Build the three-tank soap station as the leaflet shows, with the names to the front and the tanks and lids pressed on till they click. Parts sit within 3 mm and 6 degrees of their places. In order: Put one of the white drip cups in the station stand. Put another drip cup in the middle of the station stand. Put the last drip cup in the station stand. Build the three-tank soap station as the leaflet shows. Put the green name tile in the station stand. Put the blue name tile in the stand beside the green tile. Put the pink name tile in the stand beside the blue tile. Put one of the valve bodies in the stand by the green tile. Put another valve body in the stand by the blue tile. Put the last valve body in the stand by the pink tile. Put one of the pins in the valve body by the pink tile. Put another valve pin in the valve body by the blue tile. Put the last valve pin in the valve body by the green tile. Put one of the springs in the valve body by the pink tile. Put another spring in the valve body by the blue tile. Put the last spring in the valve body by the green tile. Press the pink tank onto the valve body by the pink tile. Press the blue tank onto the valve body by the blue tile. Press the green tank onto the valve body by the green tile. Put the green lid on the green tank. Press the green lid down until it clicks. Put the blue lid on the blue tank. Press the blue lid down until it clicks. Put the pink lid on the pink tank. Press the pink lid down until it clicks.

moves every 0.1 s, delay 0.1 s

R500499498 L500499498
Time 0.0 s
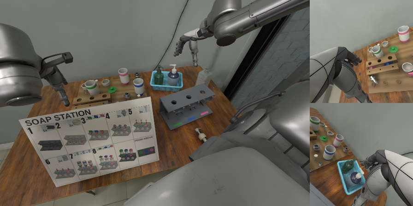C550 R537577385500600500443500582103t509490633i525612635m507613635r489613631e605485307 L418579332500600500557500418104t509510633i525388635m506387635r489387631e364541254 E465549

R500498498 L500498498
R500494498e500497503 L500495499e500496500
R500489499e501492503 L499490499e500491500
R500484499e501488503 L499485498e500487500
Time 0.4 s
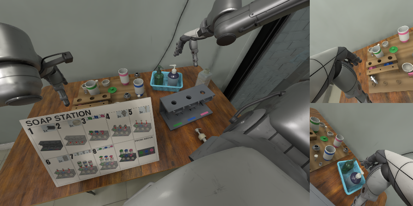C550 R537577385500600500443500582103t509490633i525612635m507613635r489613631e605485307 L419579332500600500557500418104t509510633i525388635m506387635r489387631e364541254 E465549

R500481498e500484503 L500481498e500484500
R500477498e499480502 L500477499e500479501
R500473498e497476500 L500473499e501476501
R500474498e498477500 L500474498e500478500
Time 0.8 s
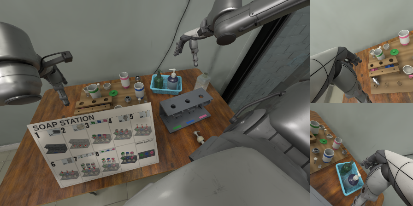C550 R537577385500600500443500582103t509490633i525612635m507613635r489613631e604485306 L418579332500600500557500418104t509510633i525388635m506387635r489387631e364542254 E465549

R500475498e499479502 L500476498e500478500
R500477498e500480503 L499478498e500479500
R500478499e500481503 L500478499e500479500
R500480499e500482504 L500479499e500481501
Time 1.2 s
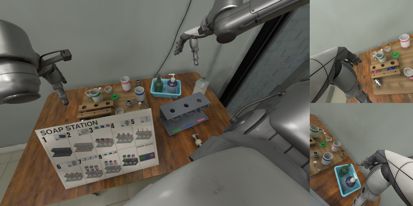C549 R537575385500600500443500582103t509490633i525612635m507613635r489613631e604484306 L418578332500600500557500418104t509510633i525388635m506387635r489387631e364541254 E465549

R500479498e500481503 L500479498e500481501
R500478498e501481503 L499479498e500481500
R500477498e501481503 L499478498e500479500
R500477498e500480503 L500477498e500478500
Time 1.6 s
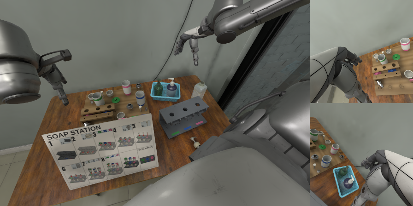C550 R537576385500600500443500582103t509490633i525612635m507613635r489613631e604484306 L418578332500600500557500418104t509510633i525388635m506387635r489387631e364541254 E465549

R500478498e500480503 L500478499e500479501
R499477498e500480503 L500478499e500480501
R499477498e500480503 L500477498e500479501
R500478498e501481503 L500478498e500479500
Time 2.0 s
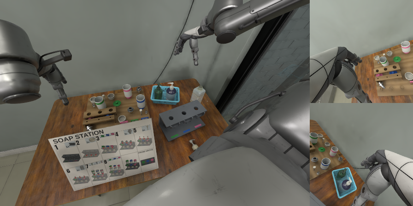C550 R537575385500600500443500582103t509490633i525612635m507613635r489613631e604484306 L419578332500600500557500418104t509510633i525388635m506387635r489387631e364541254 E465549

R500478498e501481503 L500478498e500480500
R500477498e500481503 L500478498e500480500
R500477498e500480503 L500478498e500480500
R500478498e500480503 L499478498e500479500
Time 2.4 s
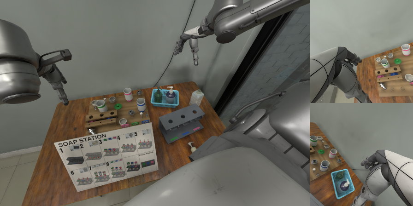C550 R537575385500600500443500582103t509490633i525612635m507613635r489613631e604484305 L419578332500600500557500418104t509510633i525388635m506387635r489387631e364541254 E465549

R500477498e500480503 L499477499e500479500
R500478498e500481503 L500478499e500480501
R500478498e500481503 L500479498e500480501
R500479498e501482504 L500479498e500480500
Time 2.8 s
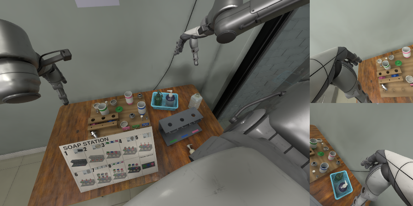C550 R537575385500600500443500582103t509490633i525612635m507613635r489613631e604484305 L419578332500600500557500418104t509510633i525388635m506387635r489387631e364541254 E465549

R500479498e501482504 L500479498e500480500
R500482498e502484506 L500482498e500482500
R500486498e504488507 L499486498e500486500
R500491498e503494506 L500491498e500492500
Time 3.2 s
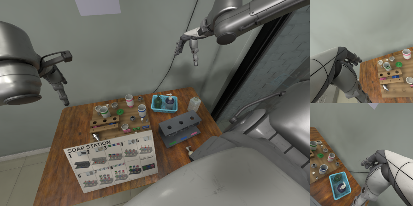C549 R537577385500600500443500582103t509490633i525612635m507613635r489613631e604485306 L419579332500600500557500418104t509510633i525388635m506387635r489387631e364541254 E465549

R499495498 L500496498
hold
hold
hold
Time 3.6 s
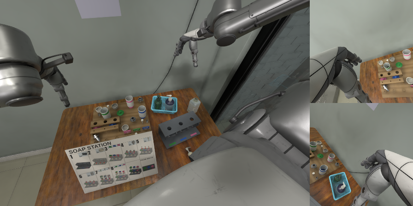C550 R537577385500600500443500582103t509490633i525612635m507613635r489613631e605485307 L418580332500600500557500418104t509510633i525388635m506387635r489387631e364541254 E465549

hold
hold
Re508510504
Re516519506 L500499499
R501499498e519523507
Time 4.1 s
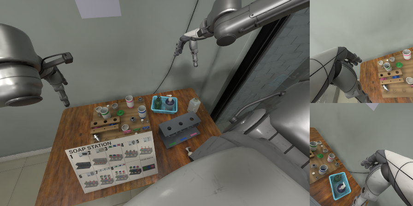C549 R537577385500600500443500582103t509490633i525612635m507613635r489613631e606486307 L419579332500600500557500418104t509510633i525388635m506387635r489387631e364541254 E465549

Re518523507
R498499498e515523508
R487498498500498500500e511525516
R474497499500496500500
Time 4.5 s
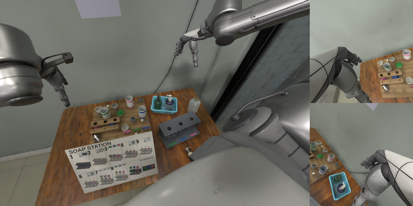C550 R537577385500600500443500582103t509490633i525612635m507613635r489613631e613494308 L419579332500600500557500418104t509510633i525388635m506387635r489387631e364541254 E465549

R461502500500496499500
R453508500500496500500e506593560
R449510502501496500500e492614567
R447511502501496500500
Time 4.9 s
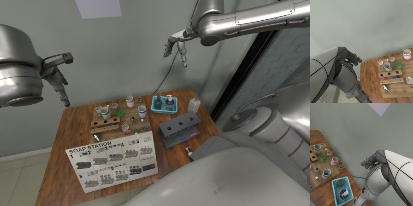C549 R522579386500600499439501579103t509490633i525612635m506613635r489613631e617518325 L419580332500600500557500418104t509510633i525388635m506387635r489387631e364541254 E465549

R444511499501496500500
R442511496501495500500
R442511493501495500500
R444512492501495500500
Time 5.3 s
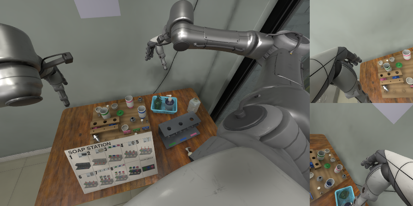C550 R499584386500600500434500575103t509490633i525612635m506613635r489613631e601551347 L418580332500600500557500418104t509510633i525388635m506387635r489387631e364541253 E465549

R447513491500495500500
R449514488500495501500
R449514485501495501500
R449514481501495501500
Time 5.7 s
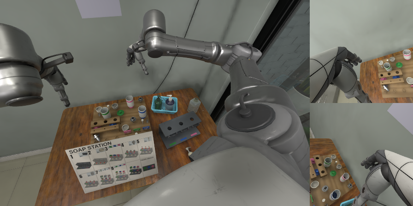C550 R476590383501600499429501570103t509490633i525612635m506613635r489613631e580564358 L419580332500600500557500418104t509510633i525388635m506387635r489387631e365541254 E465549

R450514477501495500500
R451514474500496500500
R453514472500496501500
R455515471500496501500
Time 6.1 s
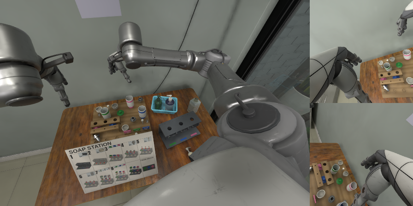C550 R455596375501600500425501566103t509490633i525612635m506613635r489613631e559572362 L419579332500600500557500418104t509510633i525388635m506387635r489387631e365541254 E465549

R457515472501496501500
R460516473501496501500
R468516478500496501500
R478515484500496500500e480507496
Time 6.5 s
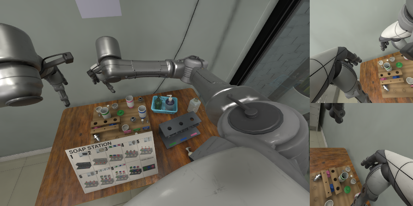C550 R436603364500600500421500561103t509490633i525612635m506613635r489613631e541579361 L419579332500600500557500418104t509510633i525388635m506387635r489387631e365541254 E465549

R489510491
R497503496500499501500
hold
hold
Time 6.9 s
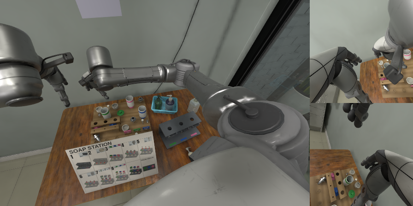C550 R430608360501600500419501558103t509490633i525612635m506613635r489613631e535581360 L419580332500600500557500418104t509510633i525388635m506387635r489387631e365541254 E465549

hold
R501499499
L500499498
R502498498 L501498497
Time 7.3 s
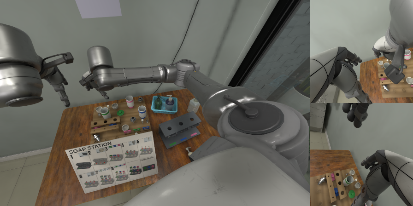C550 R430608360500600500418500558103t509490633i525612635m506613635r489613631e536581360 L419580332500600500557500418104t509510633i525388635m506387635r489387631e365541254 E465549

hold
hold
hold
hold
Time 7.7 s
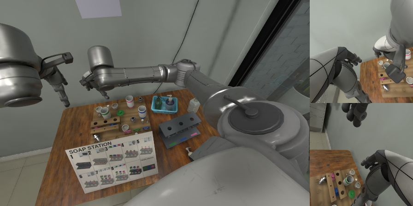C550 R430608359500600500418500558103t509490633i525612635m506613635r489613631e536581360 L419579331500600500557500418104t509510633i525388635m506387635r489387631e365541254 E465549

R500499499 B500499495
B501498486
B502497475
B503496463
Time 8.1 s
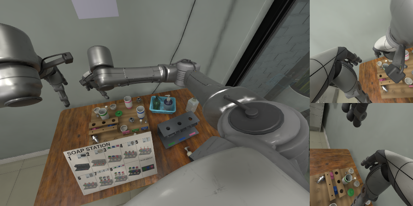C549 R430608360500600500418500558103t509490633i525612635m506613635r489613631e535581361 L419579332500600500557500418104t509510633i525388635m506387635r489387631e365541253 E465549

B504495452
B505494443
B505493435
B505492428
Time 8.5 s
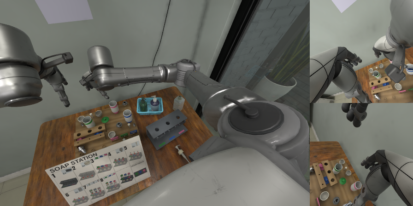C550 R430608360500600500419500558103t509490633i525612635m506613635r489613631e533581360 L419579331500600500557500418104t509510633i525388635m506387635r489387631e364541250 E465549

B506491424
B506491421
B506491420
B506491421
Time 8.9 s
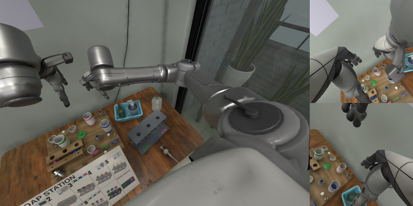C550 R430608359500600500418500558103t509490633i525612635m506613635r489613631e532581360 L419579331500600500557500418104t509510633i525388635m506387635r489387631e364541249 E465549

B506491425
L500499498 B505492430
B505493436
B504493443
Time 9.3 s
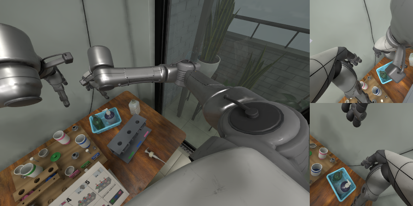C550 R430608359500600500418500558103t509490633i525612635m506613635r489613631e532581360 L419579331500600500557500418104t509510633i525388635m506387635r489387631e364541249 E465549

B504494453
B503496464
B502498476
B501499488
